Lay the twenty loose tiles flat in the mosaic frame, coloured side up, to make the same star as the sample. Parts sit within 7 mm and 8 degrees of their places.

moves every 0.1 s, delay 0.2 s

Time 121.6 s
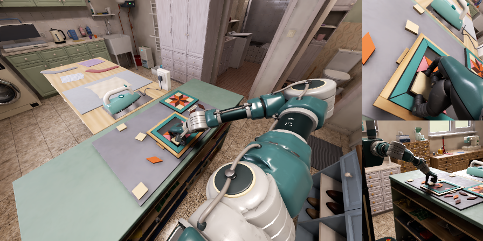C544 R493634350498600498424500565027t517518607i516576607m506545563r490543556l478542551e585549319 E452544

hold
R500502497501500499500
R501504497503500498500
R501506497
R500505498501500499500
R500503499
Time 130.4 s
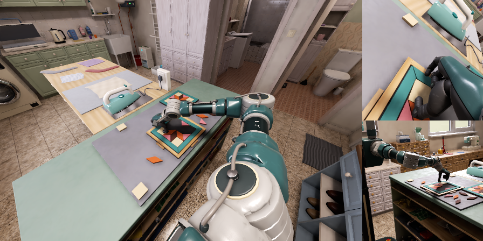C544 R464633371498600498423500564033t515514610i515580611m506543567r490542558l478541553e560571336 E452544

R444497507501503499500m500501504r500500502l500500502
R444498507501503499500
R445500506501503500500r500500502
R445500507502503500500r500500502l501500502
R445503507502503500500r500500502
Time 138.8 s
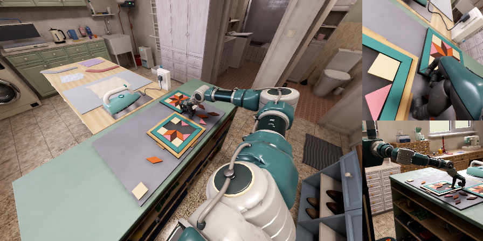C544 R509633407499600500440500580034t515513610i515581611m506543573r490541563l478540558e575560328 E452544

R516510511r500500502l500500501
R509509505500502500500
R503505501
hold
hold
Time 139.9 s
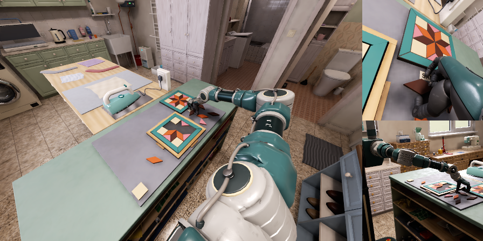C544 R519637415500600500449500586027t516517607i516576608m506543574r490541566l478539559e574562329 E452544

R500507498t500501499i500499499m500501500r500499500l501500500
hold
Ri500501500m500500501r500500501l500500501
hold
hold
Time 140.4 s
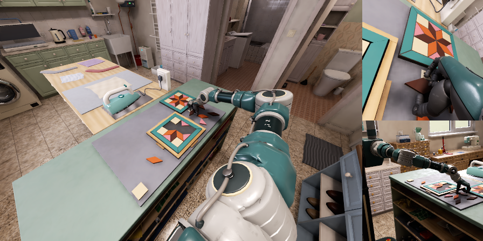C544 R519639415500600500449500586025t516519606i516575607m506543574r490540566l479539560e573562329 E452544

R499500498t500504500i500496500
hold
Ri501496500
Rt501502500i501496500
Ri501496500
Rt501503500
Rt500502500i499500500
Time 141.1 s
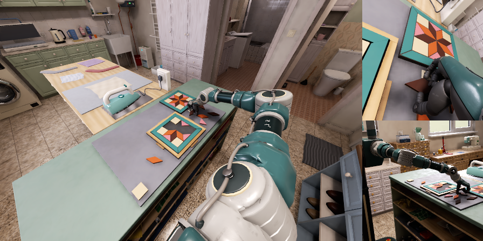C544 R519640415500600500449500586017t517523606i518568607m506543574r490540567l479539560e573562329 E452544

Rt500501500i500499500r500500499l500500499
Rt500502499i500496499m500500497r500500497l500500498
Rl500500497
Rt500504499i501495499m500500497r500500497
Rm500500497r500500497l500500498
R498493496501499500500t500505498i501494498m500500497r500500497l501501498
R496487493t500506498i501493498m500500497r500500497l501501498
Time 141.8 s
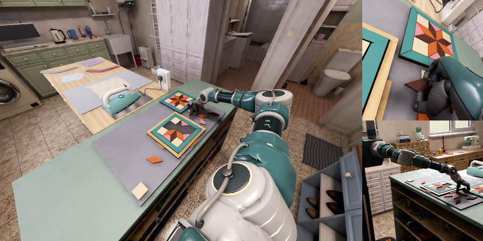C544 R519640415500600500449500586016t517524607i517568608m506543571r490540563l479539557e573562329 E452544

R490482484500497500500
R483481474500494500500i501492497m500500497r500500497l500500498
R475484463500490500500
R470489456500487500500m500500497r500501498l500500498
R468494452500486500500
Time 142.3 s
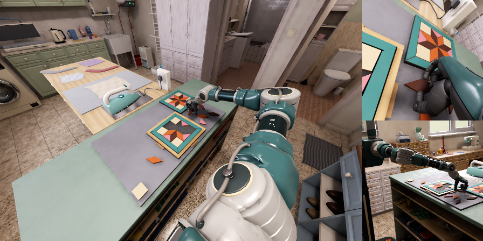C544 R514633408500600501444499583016t517524607i517568608m506544566r491540559l479540554e577557326 E452544

R468498453500487500500
R472501459500489500500m500501498r499501499l500501499
R477503466500491500500
R484504476500494500500
R490505484499497500500m500501500r500501499l500501499
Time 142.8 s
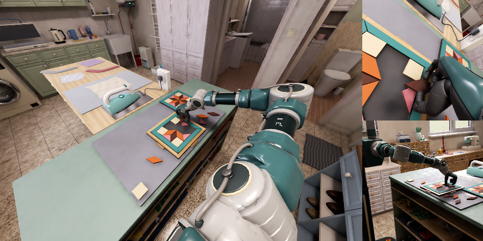C544 R498631387501600501427499568016t517524607i517568608m506544563r490541557l479541552e579555325 E452544

R495503491
hold
hold
hold
hold
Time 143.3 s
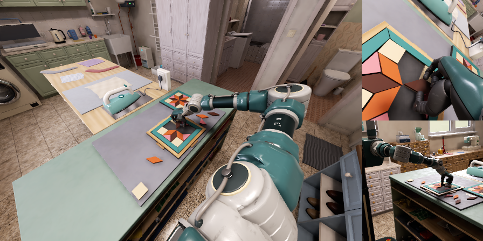C544 R495633381501600501424500565017t517524607i517568608m506545563r490542556l478542551e579555325 E452544

hold
R501500500
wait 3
R499500498
R499502498501499500500
R499506498
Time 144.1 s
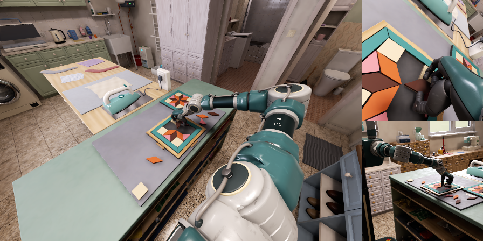C544 R495633382501600501424500565017t517524607i517568608m506545563r490542556l478542551e579555325 E452544

R499508498
hold
R500501498
hold
hold
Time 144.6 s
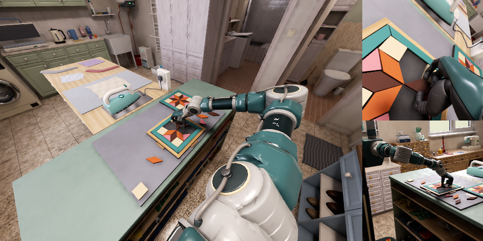C544 R495636382501600501424500565017t517524607i517568608m506545563r490542556l478542551e578557326 E452544

hold
R500499499t499505498i501494497r500501500
Rt500502499i501498499r500501500
Rt500499500i500501500r500499500
R500498498t500498500r500499500
R504495500t500497500i499502500
R509491503500501500500t499494500i499507500m500499504r500499504l500498503
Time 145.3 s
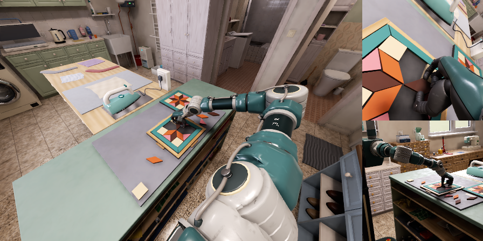C544 R495636382501600501424500565018t517524607i517568608m506545563r490542556l478542551e578556326 E452544

R518490507500504500500t499494500i499509500m500498507r500499503l500499503
R526490511500508500500m500498507r500499507l501498505e510491491
R536492516500513500500m500500506l500500503e512492489
R541493519500516500500m500500504l500500503e510489489
R544495520500518500500m500500503r500500502l500500502e509488490
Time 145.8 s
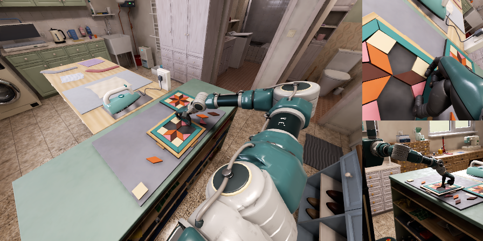C544 R505632387501600501431500572028t516517607i516577608m506543571r490540563l478540556e582552322 E452544

R544498520500518500500m500500502r500500502
R543498520500518500500l500500501
R544500519500518500500l500500501
R544501520500518500500r500500501
R544503520500517500500l501499501
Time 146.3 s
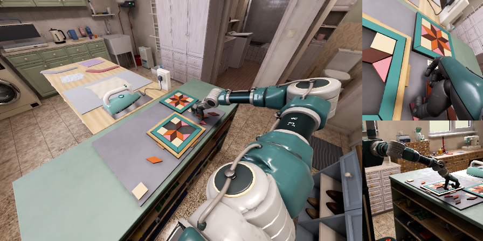C544 R525631397500600500454500589029t516517607i516578608m506543574r490540565l478540558e585548318 E452544

R544505520500517500500l501499501
R543507519501517499500
R536510516501514499500
R528512512500509500500
R518512508500505500500
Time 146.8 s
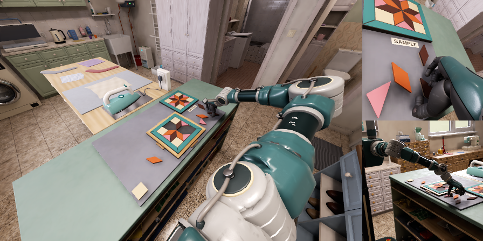C544 R550634408500600500485500599029t516517607i516578608m506543574r490540566l479539559e585547318 E452544

R510510504
R503506500
hold
hold
hold
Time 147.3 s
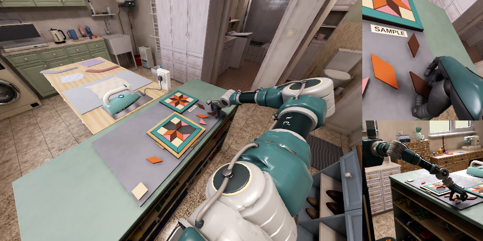C544 R555639411500600500489500599029t516517607i516578608m506543574r490540566l479539559e584549319 E452544

hold
R499499498
R498499497
hold
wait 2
R499503499t501506499i501496499
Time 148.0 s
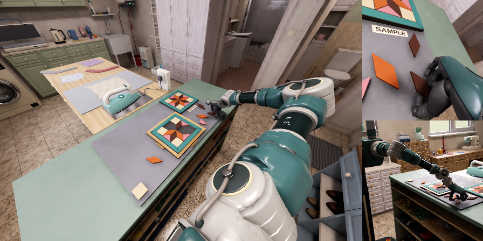C544 R555639410500600500489500599029t516517607i516578608m506543574r490540566l479539559e584549319 E452544

R499506499i501490500
R499505499i501489500
Rt500502500i500495500
Ri500497500
Rt499499500i500498499
Rt500501499i501496498m500500498r500500497l500500498
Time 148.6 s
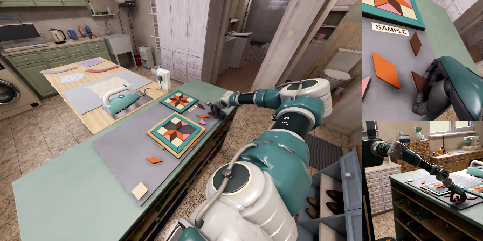C544 R555640411500600500489500599019t517522606i517568608m506543574r490540566l479539559e584549320 E452544

Rt500504499i501494497m500500497
Ri501495498m500500497r500500497l501500497
Rt501506498i501493498m500500497r500500497
Rm500500497r500500497l501501498
Rt500505498m500500497r500500497l500500498
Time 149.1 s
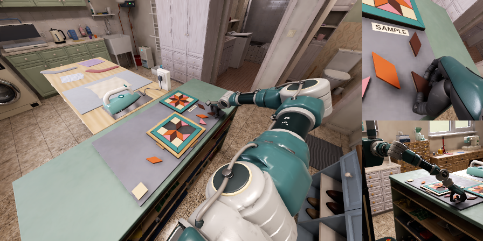C544 R555640411500600500489500599017t517523607i517567607m506543571r490540563l479539557e584549320 E452544

Rm500500497r500500497l500500498
R499499498
R497494497m500500497r500501497l500501498
R494488494
R487484488
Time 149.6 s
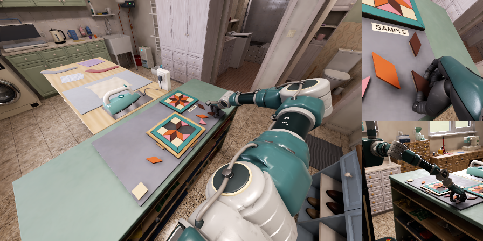C544 R555640411500600500489500599017t517524607i517568608m506544567r491540559l479540554e584549320 E452544

R479483481m500501498r499501499l500501499
R470485474500501500500
R464488469
R461491467500501500500m500501499r500501499l500501499e504500495
R461493467
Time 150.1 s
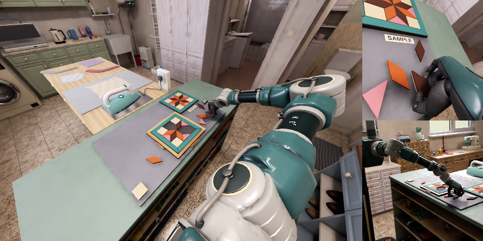C544 R545633403500600500490500599017t518524607i517567608m506545563r490542557l478541552e586544316 E452544

R461496466500501500500
R461497466
R460499466500501500500
R460500467
R460501467500501499500
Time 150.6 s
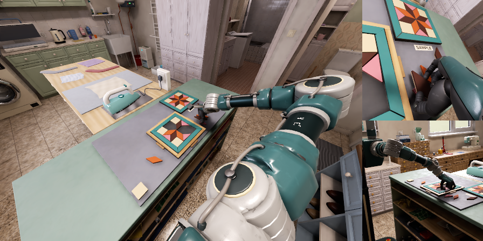C544 R525630386500600501492499600018t518524607i517567608m506545563r490542556l478542551e587546316 E452544

R462503467
R467504471
R473505476
R482505483
R489505489
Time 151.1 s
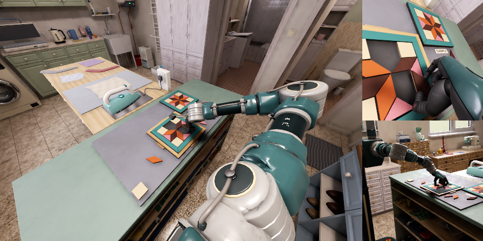C544 R508631372501600501493499600018t518524607i517567608m506545563r490542556l478542551e582552322 E452544

R495503494
hold
hold
hold
hold
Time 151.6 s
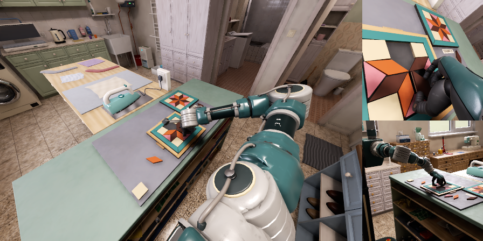C544 R502633368501600500493500600018t518524607i517567608m506545563r490542556l478542551e579556325 E452544

hold
R501499499
R501499499500501500500
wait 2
R499502499500499500500
R499505499500498500500
R500506499500498500500
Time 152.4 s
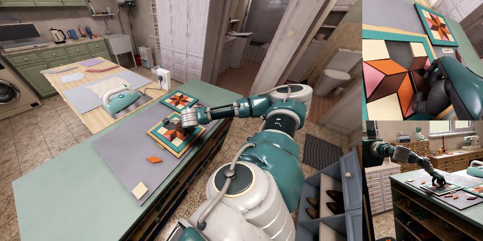C544 R502633368501600500494500600018t518524607i517567608m506545563r490542556l478542551e579555325 E452544

R500505499
R500503499
hold
hold
hold
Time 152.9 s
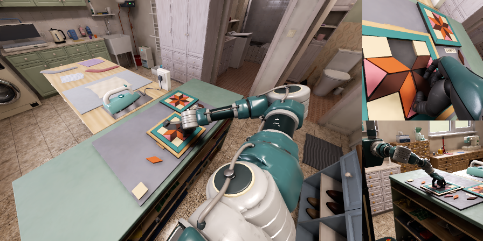C544 R502636368501600500491500600018t518524607i517567608m506545563r490542556l478542551e579556325 E452544

Rt499502499i501496499
R500498499t500501500i500499500
Rt500499500i500501500
R500497499t500498500i500502500
R502495502t500497500i500503500
R505492508t499495500i499506500m500499502r500499502l500499501
